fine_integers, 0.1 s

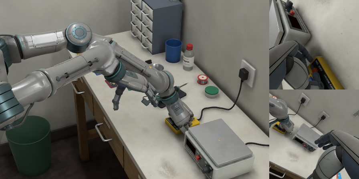R 542 0 319, 0 0 -100, 95 32 0, 93, tips 15 -10 122, 21 103 119, 4 105 123, -13 105 119, -28 101 98. L 715 240 16, 19 39 -90, -53 81 24, 12, tips 16 -26 105, 17 -70 106, 6 -36 87, -9 -32 78, -18 -32 70. Camera 563 -1080 1148, -1 81 -58, 100 2 0
54226,5,31940,18267,25558,2,9310,1482,-972,12204,2128,10338,11906,394,10506,12291,-1256,10536,11947,-2838,10149,9843,71544,24046,1597,-7417,27031,4817,1184,1622,-2625,10478,1716,-6980,10573,646,-3637,8683,-872,-3160,7825,-1814,-3220,6998

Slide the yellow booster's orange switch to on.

54253,-7,31933,18270,25558,1,9310,1481,-970,12204,2128,10337,11907,393,10506,12291,-1256,10535,11947,-2838,10148,9843,71636,23913,1478,-7422,27027,4818,0,1822,-4225,9778,2116,-4880,9373,646,-3437,8283,-872,-3060,7425,-1714,-3120,6598
